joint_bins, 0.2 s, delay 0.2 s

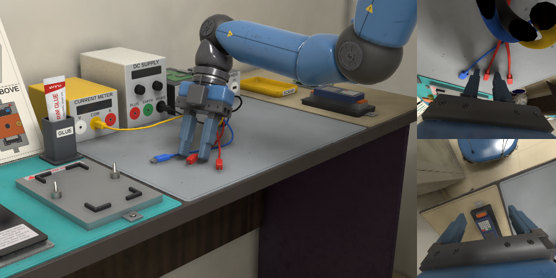R joints -19 9 106 0 -115 19, 453 -86 102, 0 0 -100, 0 100 0, 94. L joints 8 12 83 -27 -103 106, 454 371 19, -23 41 -88, -87 -49 0, 31. Torso joints 792. Base. Camera -398 921 400, 78 -53 -33, -56 -83 0

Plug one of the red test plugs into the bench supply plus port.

128 128 128 128 128 128 255 128 128 128 128 128 128 0 128 128 128 128
